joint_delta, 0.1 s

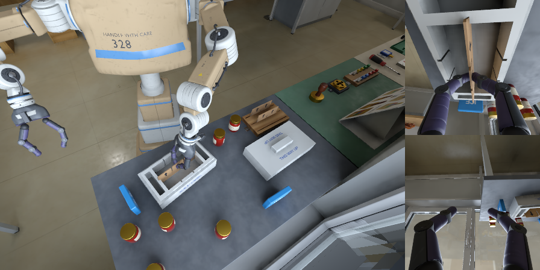R joints 90 68 -83 126 -69 -20 39, 440 -329 174, 55 15 -82, -26 96 0, 60, tips 0 -39 146, 0 38 146. L joints 92 4 -108 49 -59 20 -8, 530 81 81, 10 -30 -95, 87 50 -7, 0, tips 0 5 144, 0 -8 145. Torso joints 517. Base. Camera 866 100 741, -56 12 -82, 19 98 2

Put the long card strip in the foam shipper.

R500500500500500500500501t500500500i500500500 L489496496491509498496500t500477485i500535477
